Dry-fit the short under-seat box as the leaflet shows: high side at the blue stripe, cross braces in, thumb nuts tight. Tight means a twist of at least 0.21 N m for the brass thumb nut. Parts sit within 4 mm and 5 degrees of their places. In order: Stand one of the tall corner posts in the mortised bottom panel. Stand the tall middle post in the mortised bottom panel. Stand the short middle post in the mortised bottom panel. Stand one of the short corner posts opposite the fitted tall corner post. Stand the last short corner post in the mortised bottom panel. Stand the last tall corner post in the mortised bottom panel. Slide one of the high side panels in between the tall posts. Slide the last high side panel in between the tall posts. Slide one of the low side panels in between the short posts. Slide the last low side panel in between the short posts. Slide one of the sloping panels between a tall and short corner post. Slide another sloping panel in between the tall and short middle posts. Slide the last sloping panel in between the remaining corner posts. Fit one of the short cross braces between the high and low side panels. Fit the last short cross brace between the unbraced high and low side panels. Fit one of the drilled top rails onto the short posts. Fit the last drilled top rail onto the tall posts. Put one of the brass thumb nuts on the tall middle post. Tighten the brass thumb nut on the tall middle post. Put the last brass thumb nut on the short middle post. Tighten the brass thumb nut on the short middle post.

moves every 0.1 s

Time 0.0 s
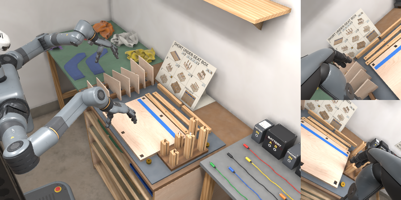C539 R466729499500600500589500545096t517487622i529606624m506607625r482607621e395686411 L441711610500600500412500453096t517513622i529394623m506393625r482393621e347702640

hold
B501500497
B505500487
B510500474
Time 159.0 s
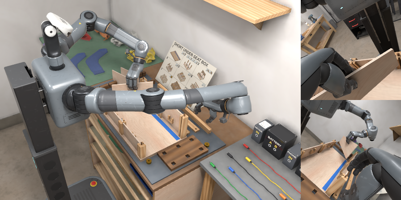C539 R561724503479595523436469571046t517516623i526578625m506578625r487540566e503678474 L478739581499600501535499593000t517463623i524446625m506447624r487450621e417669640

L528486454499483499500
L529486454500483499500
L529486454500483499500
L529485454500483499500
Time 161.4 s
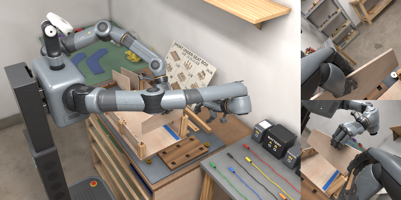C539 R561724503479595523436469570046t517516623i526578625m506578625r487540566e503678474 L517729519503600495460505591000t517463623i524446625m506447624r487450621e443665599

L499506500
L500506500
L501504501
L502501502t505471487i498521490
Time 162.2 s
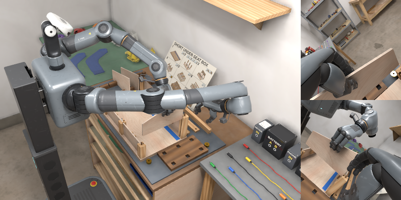C539 R561724503479595523436469570046t517516623i526578625m506578625r487540566e503678474 L518732519502600495459505591000t517463623i524446625m506447624r487450621e444666600

L499500501500499500500
L499500501500499500500
L500500501
L501500500500501500500
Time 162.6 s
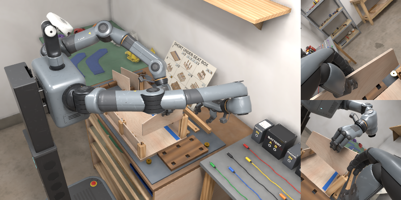C539 R561724503479595523436469570046t517516623i526578625m506578625r487540566e503678474 L518732520502600495458505591000t517463623i524446625m506448624r487450621e444666600

hold
hold
L500499500
hold
L500500500
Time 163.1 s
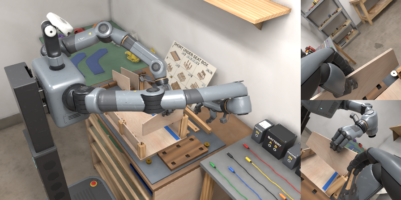C539 R561724503479595523436469570046t517516623i526578625m506578625r487540566e503678474 L518732519502600495459505591000t517463623i524446625m506448624r487450621e444666600

L500505500
L500509500500500499500
L500511500
L500511501
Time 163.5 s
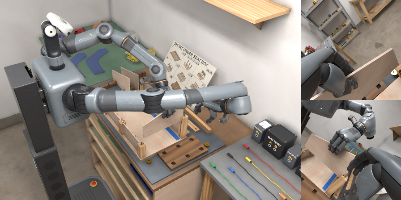C539 R561724503479595523436469570046t517516623i526578625m506578625r487540566e503678474 L518736519503600495459506591000t517463623i524446625m506448624r487450621e444668600

L500511501501500499500
L500511500
L500511500
L502510501500499500500
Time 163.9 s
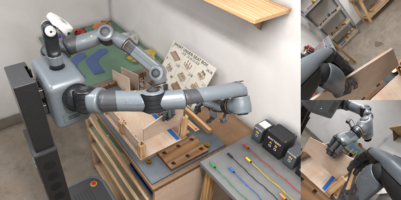C539 R561724503479595523436469570046t517516623i526578625m506578625r487540566e503678474 L519741520504600496459505591000t517463623i524446625m506448624r487450621e445671599

L503510501
L503509501
hold
L500501500
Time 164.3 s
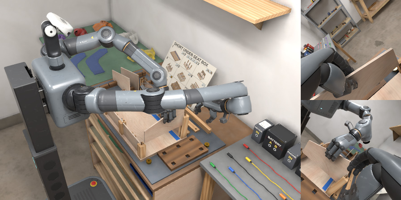C539 R561724503479595523436469570046t517516623i526578625m506578625r487540566e503678474 L520744520504600496458505591000t517463623i524446625m506448624r487450621e446673599

hold
hold
hold
L499501500500500499500
L499502501
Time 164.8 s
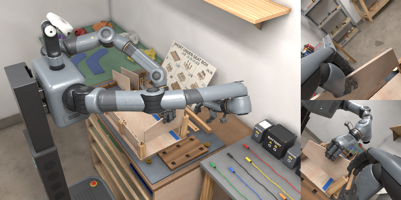C539 R561724503479595523436469570046t517516623i526578625m506578625r487540566e503678474 L519745520504600496458505591000t517463623i524446625m506448624r487450621e446673599

L499504501
L500504501
L500505500
L500504500
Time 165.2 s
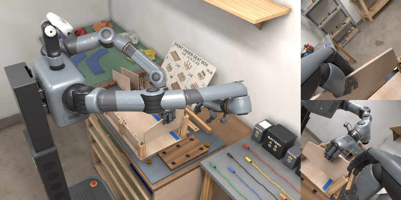C539 R561724503479595523436469570046t517516623i526578625m506578625r487540566e503678474 L519747520504600496458505591000t517463623i524446625m506448624r487450621e446674599

L499503499
L498502499
L498501500
hold
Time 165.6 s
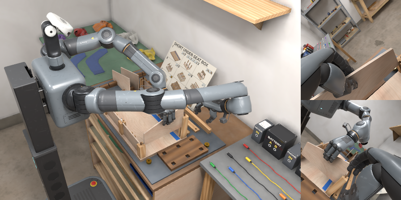C539 R561724503479595523436469570046t517516623i526578625m506578625r487540566e503678474 L519748520504600496458505591000t517463623i524446625m506448624r487450621e446675599

L499500501500501500500
L499500501
L499499501500501500500
L499499501
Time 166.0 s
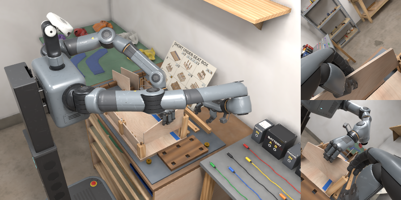C539 R561724503479595523436469570046t517516623i526578625m506578625r487540566e503678474 L519748520504600496459505591000t517463623i524446625m506448624r487450621e446675600

L499501500
L499502498
L499501498500499500500
hold
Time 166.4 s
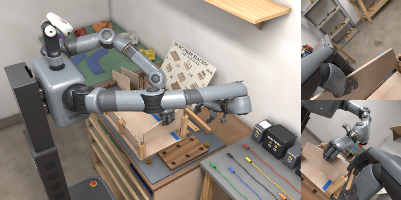C539 R561724503479595523436469570046t517516623i526578625m506578625r487540566e503678474 L518748520504600496459505591000t517463623i524446625m506448624r487450621e446675600

hold
hold
L499503501
L499507500
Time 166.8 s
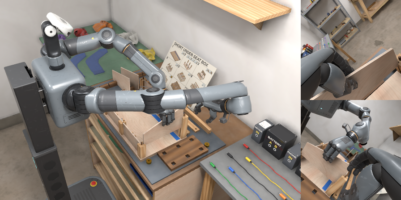C539 R561724503479595523436469570046t517516623i526578625m506578625r487540566e503678474 L518749520504600496459505591000t517463623i524446625m506448624r487450621e446675600

L500514500
L500520500
L500524501499500500500
L500524501499500501500
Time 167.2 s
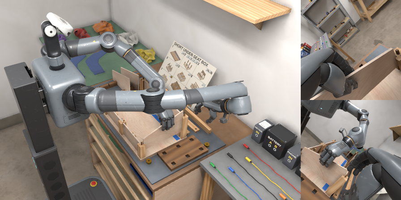C539 R561724503479595523436469570046t517516623i526578625m506578625r487540566e503678474 L518758520504600495459506591000t517463623i524446625m506448624r487450621e447681599

L500521500
L500517500
L499513500
L500509500
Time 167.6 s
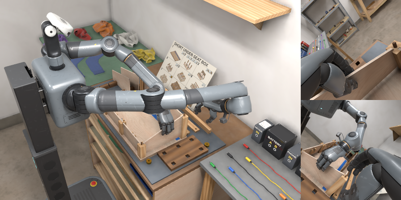C539 R561724503479595523436469570046t517516623i526578625m506578625r487540566e503678474 L518765520503600495459506591000t517463623i524446625m506448624r487450621e448687599

L500507500
L500505500
L499503500
Lt503471487i498522489m500506497r500504498
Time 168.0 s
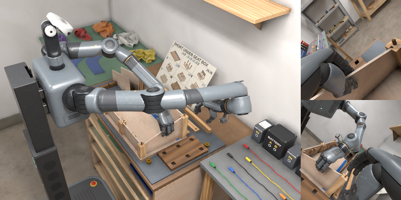C539 R561724503479595523436469570046t517516623i526578625m506578625r487540566e503678474 L519767520503600495459506591000t517463623i524446625m506448624r487450621e448688598

L499500500
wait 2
L499501500499500501500
L498503501
hold
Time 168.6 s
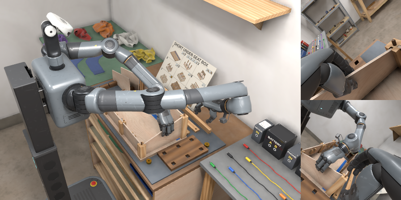C539 R561724503479595523436469570046t517516623i526578625m506578625r487540566e503678474 L518767520503600494458506591000t517463623i524446625m506447624r487450620e448689599

L499503500
hold
hold
L499504500500500501500
L499505500500500502500
